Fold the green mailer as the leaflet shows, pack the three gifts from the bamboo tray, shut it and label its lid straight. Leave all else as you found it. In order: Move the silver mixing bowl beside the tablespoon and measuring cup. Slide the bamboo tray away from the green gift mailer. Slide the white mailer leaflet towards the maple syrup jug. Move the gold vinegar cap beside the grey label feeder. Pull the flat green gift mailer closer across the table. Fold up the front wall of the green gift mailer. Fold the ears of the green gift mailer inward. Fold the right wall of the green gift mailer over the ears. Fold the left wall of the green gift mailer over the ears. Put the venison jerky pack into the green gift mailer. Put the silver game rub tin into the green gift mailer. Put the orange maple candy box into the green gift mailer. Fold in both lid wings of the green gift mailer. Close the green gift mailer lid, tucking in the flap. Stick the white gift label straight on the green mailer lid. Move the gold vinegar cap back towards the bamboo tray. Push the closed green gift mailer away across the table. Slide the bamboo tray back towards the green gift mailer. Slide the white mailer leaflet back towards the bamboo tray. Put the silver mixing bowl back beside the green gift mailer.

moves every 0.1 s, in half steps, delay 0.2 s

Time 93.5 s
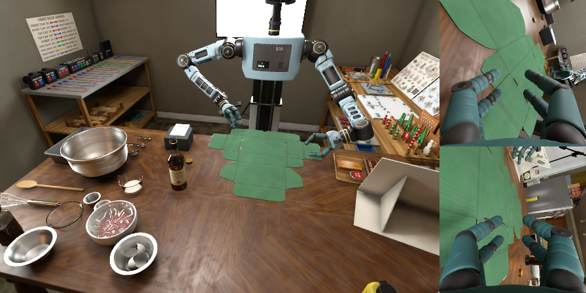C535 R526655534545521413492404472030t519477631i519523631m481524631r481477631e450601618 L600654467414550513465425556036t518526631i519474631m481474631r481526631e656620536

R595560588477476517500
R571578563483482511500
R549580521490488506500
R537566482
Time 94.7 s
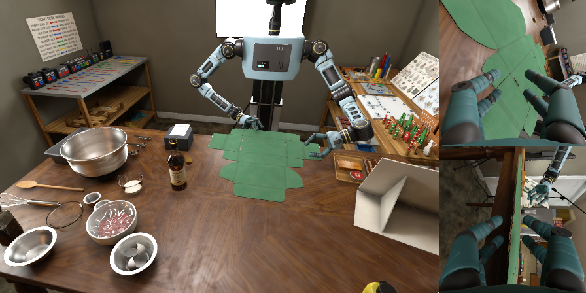C535 R553673537559513420508401490030t519477631i519523631m481524631r481477631e466625615 L600654467414550513465425556036t518526631i519474631m481474631r481526631e656620536

hold
hold
hold
hold
hold
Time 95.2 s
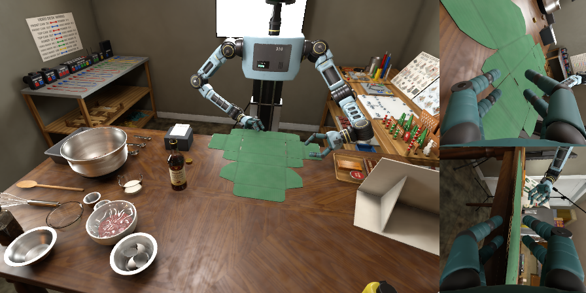C535 R554673535559514420508401489030t519477631i519523631m481524631r481477631e467626614 L600654467414550513465425556036t518526631i519474631m481474631r481526631e656620536

L498498501
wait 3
Rt500505500i500495500m500494500r500505500
hold
Rt500505500i500495500m500494500r500505500
Rt500505500i500495500m500494500r500505500
Rt500505500i500495500m500494500r500505500
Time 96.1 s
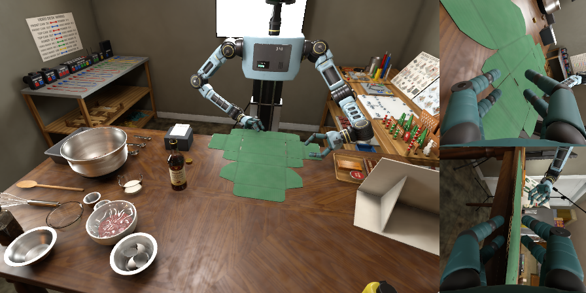C535 R554673535559514420508401489023t519481631i519520631m481520631r481480631e467626614 L600654467414550513465425556036t518526631i519474631m481474631r481526631e656620535

Rt500505500i500495500m500494500r500505500
Rt500505500i500495500m500494500r500505500
Rt500505500i500495500m500494500r500505500
Rt500505500i500495500m500494500r500505500
